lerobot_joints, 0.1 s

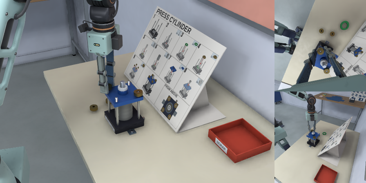R joints -13 20 40 102 -14 63 -89, 350 328 938, 0 0 -100, 55 84 0, 33. Torso joints 245. Base. Camera 256 -566 1474, 17 83 -54, 98 -21 -1
{"j1.pos": -13.0, "j2.pos": 20.3, "j3.pos": 40.1, "j4.pos": 102.2, "j5.pos": -14.3, "j6.pos": 62.8, "j7.pos": -88.7, "grip.pos": 24, "t1.pos": 245.4, "forward.pos": 0.0, "left.pos": 0.0, "turn_left.pos": 0.0}

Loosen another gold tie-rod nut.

{"j1.pos": -17.6, "j2.pos": 19.0, "j3.pos": 34.2, "j4.pos": 102.3, "j5.pos": -11.7, "j6.pos": 62.2, "j7.pos": -61.1, "grip.pos": 24, "t1.pos": 245.4, "forward.pos": 0.0, "left.pos": 0.2, "turn_left.pos": 0.0}
